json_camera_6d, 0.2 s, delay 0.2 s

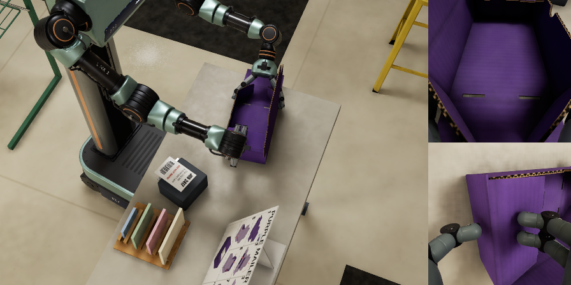R 81 12 1974, 12 3 99, 21 -98 0, 37, tips 0 -28 129, 12 27 131, -12 26 129. L 155 -144 2095, -19 98 0, -97 -18 16, 126, tips 0 86 138, 12 -85 139, -12 -77 145. Base. Camera 1767, -3 -51 -86
{"right": {"position": [0.081, 0.012, 1.974], "rotation": [-0.971, -0.204, 0.121, 0.206, -0.979, 0.001], "gripper": 0.037, "thumb": [0.000, -0.028, 0.129], "index": [0.012, 0.027, 0.131], "middle": [-0.012, 0.026, 0.129]}, "left": {"position": [0.155, -0.144, 2.095], "rotation": [-0.161, -0.029, -0.987, -0.969, -0.184, 0.163], "gripper": 0.126, "thumb": [0.000, 0.086, 0.138], "index": [0.012, -0.085, 0.139], "middle": [-0.012, -0.077, 0.145]}, "base": [0.000, 0.000, 0.000]}

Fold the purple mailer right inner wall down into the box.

{"right": {"position": [0.083, 0.026, 2.000], "rotation": [-0.971, -0.211, 0.113, 0.230, -0.953, 0.199], "gripper": 0.038, "thumb": [0.000, -0.028, 0.129], "index": [0.012, 0.028, 0.131], "middle": [-0.012, 0.026, 0.131]}, "left": {"position": [0.155, -0.143, 2.095], "rotation": [-0.159, -0.029, -0.987, -0.969, -0.185, 0.161], "gripper": 0.126, "thumb": [0.000, 0.075, 0.145], "index": [0.012, -0.085, 0.139], "middle": [-0.012, -0.059, 0.151]}, "base": [0.000, 0.000, 0.000]}
